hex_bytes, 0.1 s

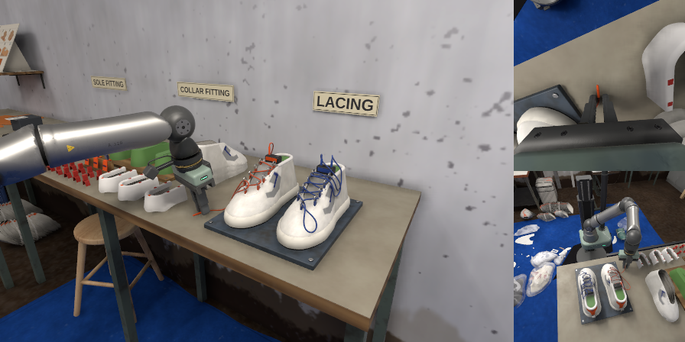R -136 361 680, 16 98 14, -65 0 76, 12. Base. Camera 374, 0 36 93, 100 0 0

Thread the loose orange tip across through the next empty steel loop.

8007F8800800800800FFF800800800
